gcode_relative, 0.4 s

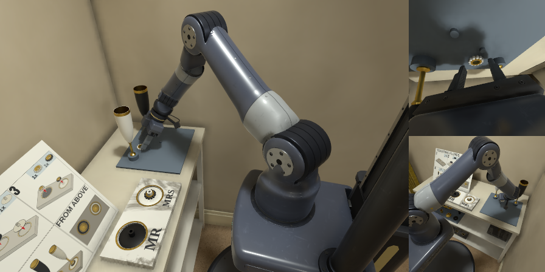R 598 -227 37, 48 33 -82, -57 82 -1, 52. Base. Camera 142 444 638, 22 -77 -60, -96 -27 -2

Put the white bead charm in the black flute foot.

G91 G1 X7.5 Y5.3 Z-12.6
